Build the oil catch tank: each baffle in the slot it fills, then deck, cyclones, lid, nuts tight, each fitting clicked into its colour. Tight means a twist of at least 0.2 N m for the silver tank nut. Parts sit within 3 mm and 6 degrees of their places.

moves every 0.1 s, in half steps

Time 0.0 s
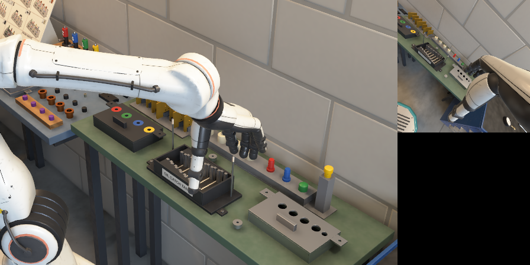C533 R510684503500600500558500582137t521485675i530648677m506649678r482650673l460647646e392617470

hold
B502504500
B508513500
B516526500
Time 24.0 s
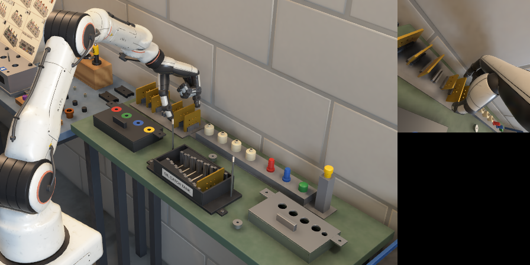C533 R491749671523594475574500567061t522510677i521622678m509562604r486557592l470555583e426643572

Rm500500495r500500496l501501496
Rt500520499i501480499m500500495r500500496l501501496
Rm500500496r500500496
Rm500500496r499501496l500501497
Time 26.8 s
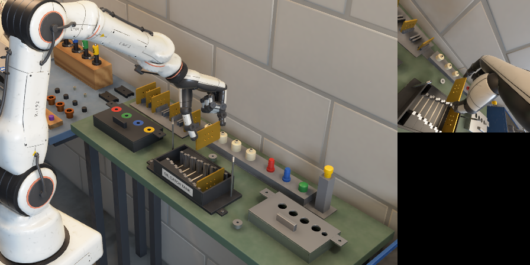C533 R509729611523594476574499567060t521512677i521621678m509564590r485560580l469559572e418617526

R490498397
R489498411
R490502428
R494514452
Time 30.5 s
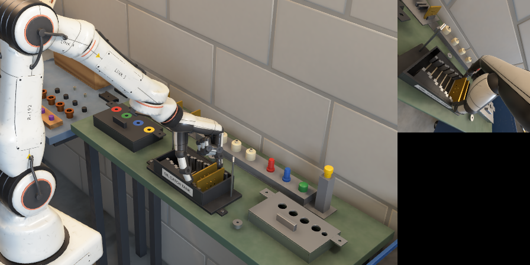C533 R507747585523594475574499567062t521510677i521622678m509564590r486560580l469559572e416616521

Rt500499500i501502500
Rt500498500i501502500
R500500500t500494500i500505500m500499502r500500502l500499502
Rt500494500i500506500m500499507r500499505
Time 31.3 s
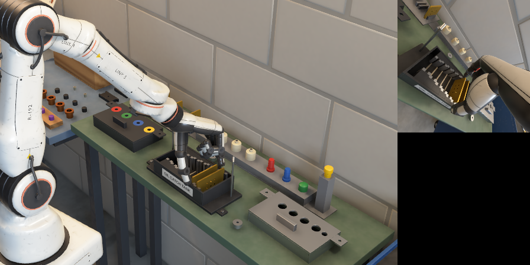C533 R507747585523594475574500567071t521503677i522630678m509562603r486557590l469556579e417616521

Rm500500502r500500503l501498504
Rr500500503
Rm500500501l500501502
hold
Rl500501502
R501498498
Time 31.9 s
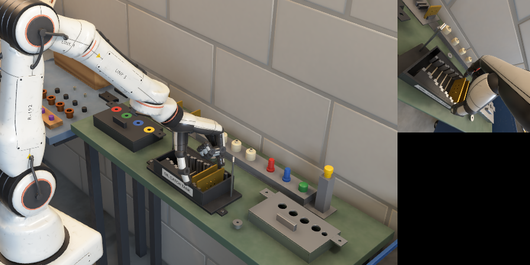C533 R507747585523594475574500567072t521503677i522630678m509561605r486557594l470555584e417616521

R501488498
R500474500
R497452503
R493438508t500502500i500497500
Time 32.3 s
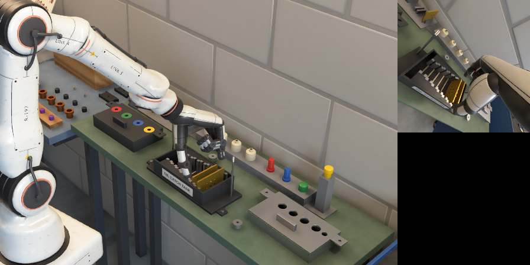C533 R507740585523594475574499567072t521503677i522630678m509561605r486557594l470555585e414615518

R485442521
R476456537t500508501i500491501m500500497r500501497l501500498
R464474558t500503500i500499500m500501500r500501500l501500500
R453486573t500505500i500494500m500500499r500500499l500500499
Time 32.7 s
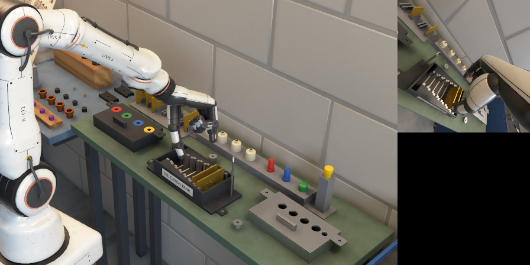C533 R502732593523594475574499567063t521508677i522623679m509562604r486557592l470555584e410615516

R445496584501500502500t500498499i500503499m500500502r500500501l500500501
R444500588
R444500589i500504500
R444500589503500503500
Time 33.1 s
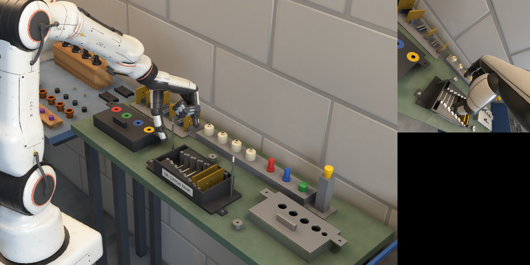C533 R488731615522594476575500567066t521507676i522626678m509562605r486557593l470555585e413616524

R445498590
R449498591
R453500594503498503500
R455500593
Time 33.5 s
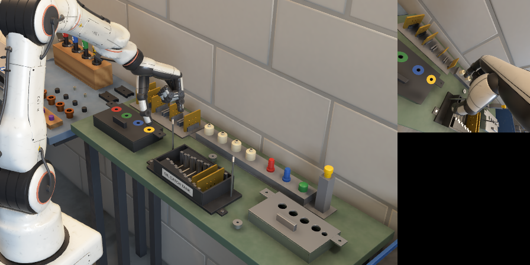C533 R476731636521595477575500567066t521507676i522626678m509562606r486557593l470555585e414619536

R458498596
R462498597504500501500
R468498599
R472498598503500503500
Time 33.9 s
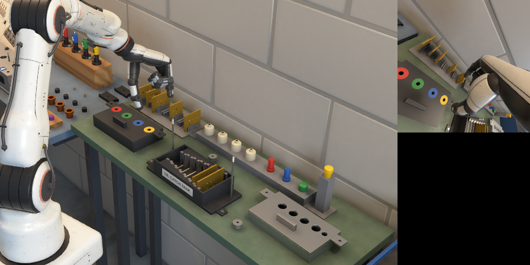C533 R468731658520595477575500566066t521507676i522626678m509562606r486557593l470555585e415626552

R474498601
R477498602506498502500
R479498602
R482498601
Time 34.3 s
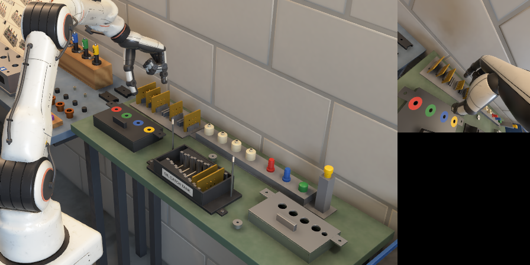C533 R462731681518596478575501566066t521507676i522626678m509562606r486557593l470555585e415637568

R483498597
R483498591504500501500
R486502581
R489512572506498500500
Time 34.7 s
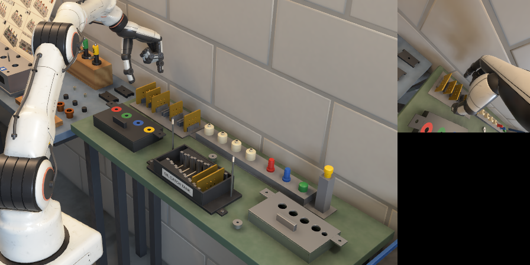C533 R458732700517596479575501566066t521507676i522626678m509562606r486557593l470555585e414655584

R492528554
R494542534
R499542518
R500530506
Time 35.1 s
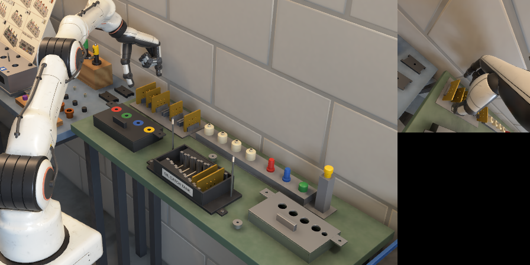C533 R457741708518596480574500567066t521507676i522626678m509562606r486557593l470555585e414669591

R502516499502500501500
R501506496
hold
hold
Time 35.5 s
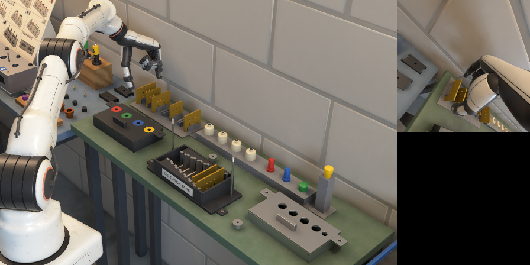C533 R457743708517597481574500567066t521507676i522626678m509562606r486557593l470555585e414669591

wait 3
R501496496
hold
hold
R501498496
hold
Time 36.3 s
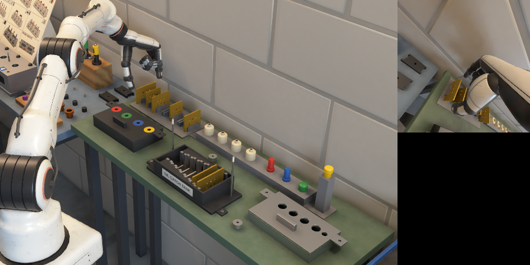C533 R457743708517597481574500567066t521507676i522626678m509562606r486557593l470555585e414669591

R501500496
R501506496
R501512498
R501518498
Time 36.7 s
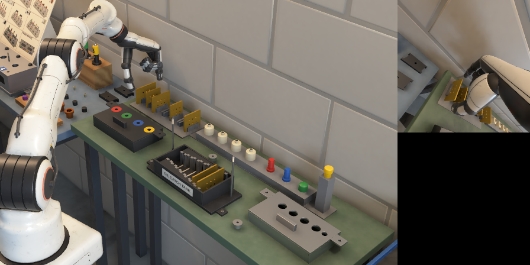C533 R457745708517597481574500567066t521507676i522626678m509562606r486557593l470555585e414669591

R501522498502500501500
R501518496
R501512496
hold
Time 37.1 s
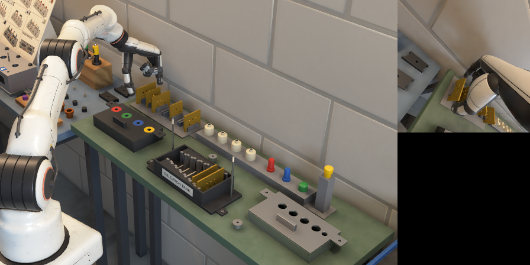C533 R457749708517597481574500567066t521507676i522626678m509562606r486557593l470555585e414670592

hold
Rt500503500i500499500
Rt500508500i500493500
R499498498t500512500i500488500
Rt500505500i500496500m500500499l500500499
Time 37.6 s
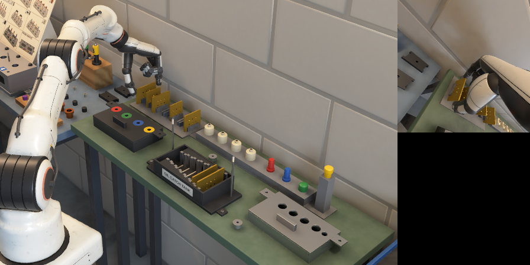C533 R457749708517597481574500567056t521514676i522619678m509562606r486557593l470555585e414670592

Rt500510500i500492500m500500496r500500497l500501497
Rt501516499i501485499m500499495r500500496l501500496
Rt501519499i501482499m500500495r500500496l501501496
Rt501520498i501480498m500500495r500500496l501501496
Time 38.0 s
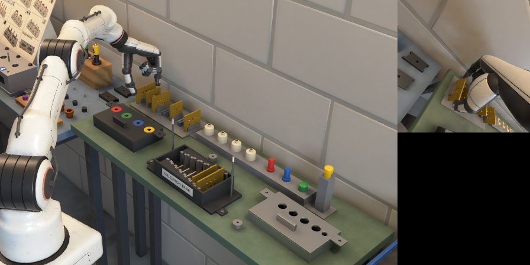C533 R457749708517597481574500567052t521516677i521618678m509561600r486557590l470556581e414670592

Rt501521498m500500496r500500496l501501497
Rm500500496r500501496l500501497
Rm500500496r499501496l500501497
Rm500500496r499501496l500501497
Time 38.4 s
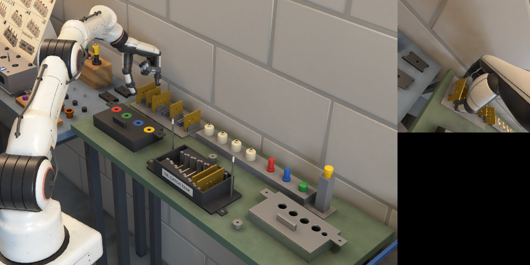C533 R457749708517597481574500567052t521516677i521618678m509562595r486558585l470557577e414670592

Rm500500496r499501496l500501497
hold
R501490496m500502497r500502498l500501498
R501480496
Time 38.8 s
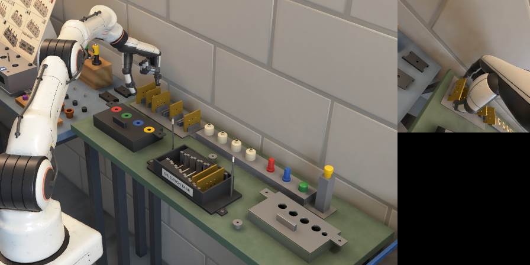C533 R457749708517597481574500567053t521516677i521618678m509562590r486559581l469559573e414670592

R501460496
R501444496r500502499
R507436492
R513440483
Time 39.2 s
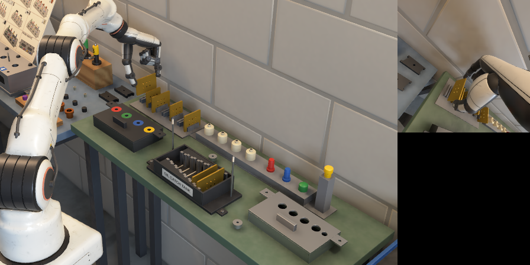C533 R458739707517597482574499567053t521516677i521618678m509564589r486561580l469559572e414666590

R522448469
R532456457
R545468442
R559480428
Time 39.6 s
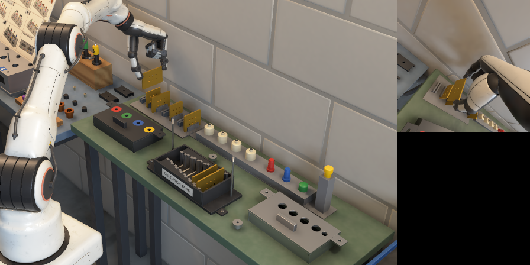C533 R465730699517597482574499567053t521516677i521618678m509564589r486561580l469559572e417654583

R564490419
R567496418
R567498418
R567496416
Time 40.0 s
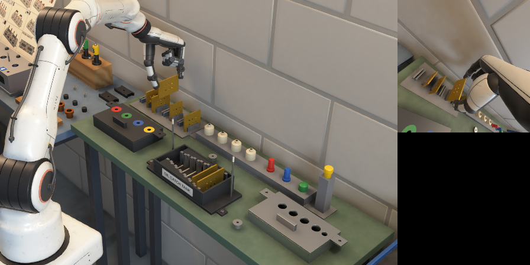C533 R479729682517597482574499567053t521516677i521618678m509564589r486561580l469559572e422640570

R562494414
R558496413
R553496409
R546496405
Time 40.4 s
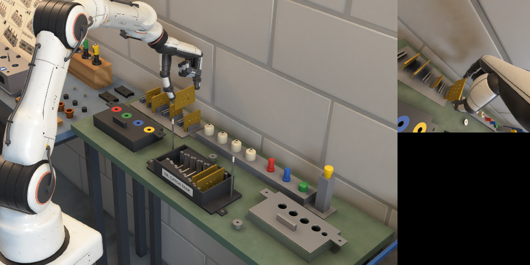C533 R492729663517597482574499567053t521516677i521618678m509564589r486561580l469559572e424631558

R538496401
R533498399t500520498i503480499
R527498397
R519496395
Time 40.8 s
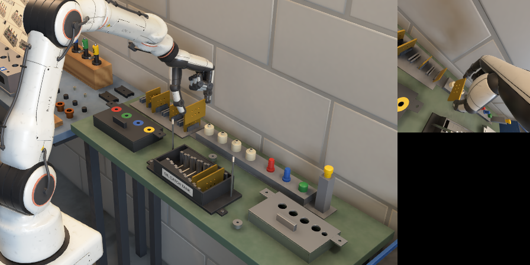C533 R500729642518597482574499567053t521516677i522618678m509564589r486561580l469559572e423623543

R510496397
R507498395
R505498395
R503498394
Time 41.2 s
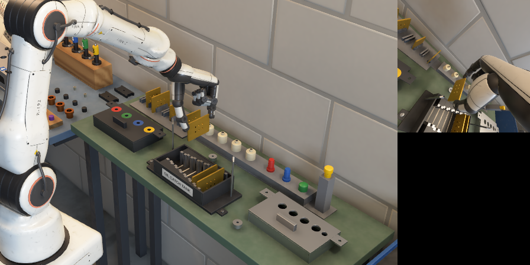C533 R502729619518597482574499567053t521516677i523618678m509564589r486561580l469559572e418618529

R500496396
R500496396
R501498408
R502500425
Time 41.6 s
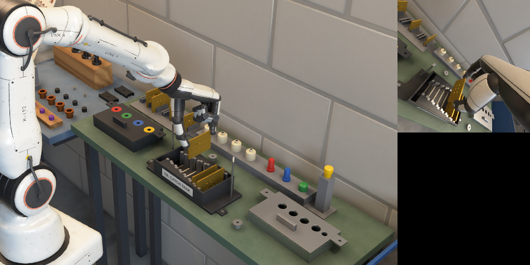C533 R503729597518597483574498567053t520516677i523618678m509564589r486561580l469559572e410615515

R501510448t502520498i500480498
R500522466
R500526485
R500524494
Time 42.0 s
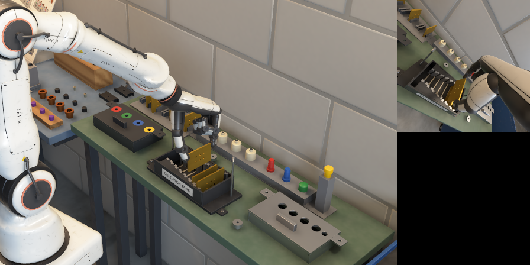C533 R503733589518597482574499567053t521516677i521618678m509564589r486561580l469559572e409615513

R501516498
R500508500
hold
hold
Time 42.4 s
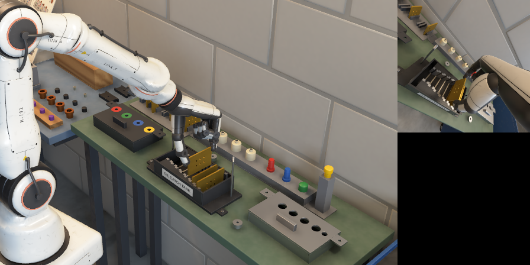C533 R503736589517597481574499567053t521516677i521618678m509564589r486561580l469559572e410615514

hold
hold
hold
R498500499
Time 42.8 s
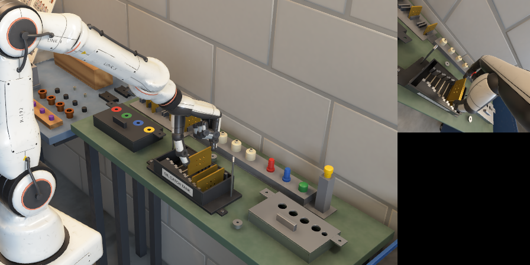C533 R503736589518597481574499567053t521516677i521618678m509564589r486561580l469559572e410615514

hold
R498498499
hold
hold
R501504498502500501500
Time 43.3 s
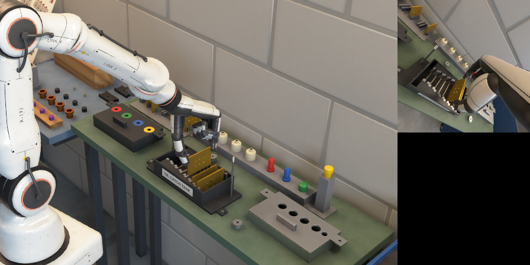C533 R503736589518597481574499567053t521516677i521618678m509564589r486561580l469559572e410615514

R501510498
R498512499501500502500
R498510499
hold
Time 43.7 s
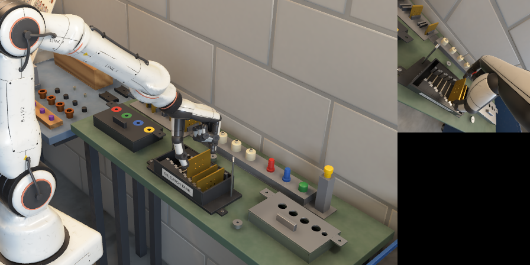C533 R503738589516597482574500567053t521516677i521618678m509564589r486561580l469559572e411615515

hold
hold
R500506500
R500516500
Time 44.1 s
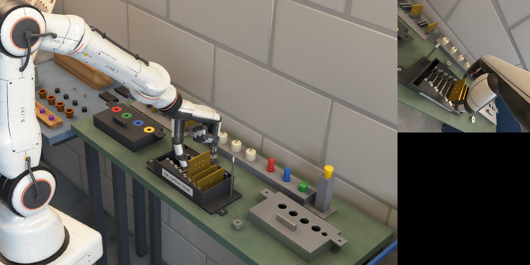C533 R503739589516597482574500567053t521516677i521618678m509564589r486561580l469559572e412615516

R499526498
R499530498
R499526498
R498520499t501515499i501485499
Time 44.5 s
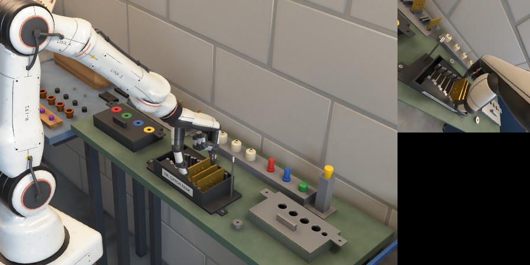C533 R503745589516597482574500567053t521516677i521618678m509564589r486561580l469559572e415616519

R498510499t500505500i500495500
Rt500499500i500501500
Rt500499500i500501500
Rt500498500i500502500
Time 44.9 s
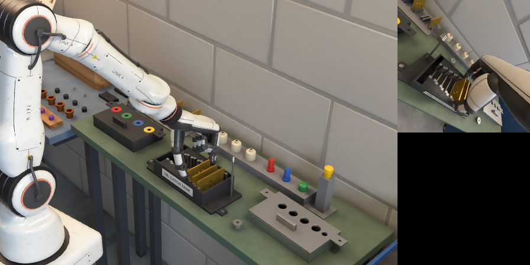C533 R503747589516597482574500567055t521515677i521618678m509564589r486561580l469559572e416616520

Rt501498500i500503500
Rt501494500i500507500m500499502r500499502l500499502
R501500498t501493500i501510500m500499508r500500505l500500504
Ri500512500m500499508r500497508l501497507
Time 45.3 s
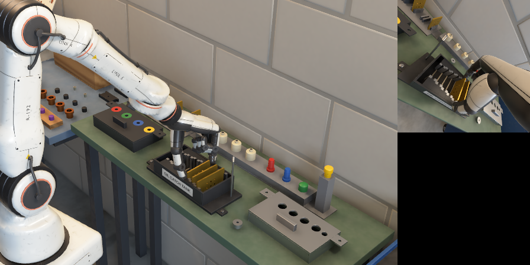C533 R503747589517597482574499567061t522509677i521620678m509562592r486561582l469559574e415616520

Rt500498500i500513499m500500509r500499504l501499504
Ri500514499m500500508r500496506l501498506
Ri500515499m500500507r500497505l501499506
Ri500516498l501498504
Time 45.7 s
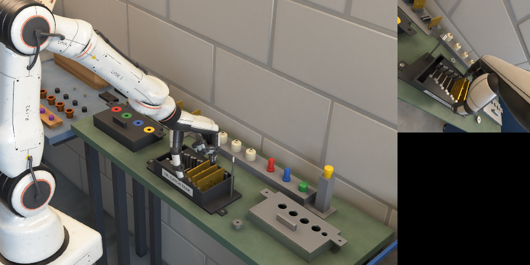C533 R503747589517597482574499567064t522507677i522621679m509562604r486556590l470556582e415616519

Ri500517498r500500503l500500502
Ri500517498l500500501
Ri500518498r500501502
Ri500519498
Ri500520497
Ri500521497
Ri499522497
Ri499522497
